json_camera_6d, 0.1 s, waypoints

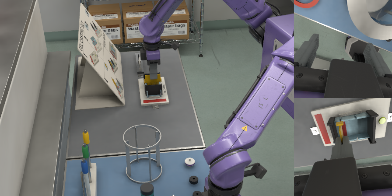R 25 -88 1814, 4 83 56, -8 -56 83, 2. L 163 287 1024, 4 82 56, -30 -53 79, 94. Base. Camera 1046, -4 -83 -56
{"right": {"position": [0.025, -0.088, 1.814], "rotation": [-0.996, 0.081, -0.044, -0.081, -0.558, 0.826], "gripper": 0.002}, "left": {"position": [0.163, 0.287, 1.024], "rotation": [-0.954, 0.199, -0.225, -0.298, -0.529, 0.795], "gripper": 0.094}, "base": [0.000, 0.000, 0.000]}

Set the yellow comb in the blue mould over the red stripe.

{"right": {"position": [0.025, -0.085, 1.816], "rotation": [-0.996, 0.081, -0.043, -0.081, -0.558, 0.826], "gripper": 0.000}, "left": {"position": [0.163, 0.286, 1.024], "rotation": [-0.954, 0.199, -0.225, -0.298, -0.529, 0.795], "gripper": 0.094}, "base": [0.000, 0.000, 0.000]}
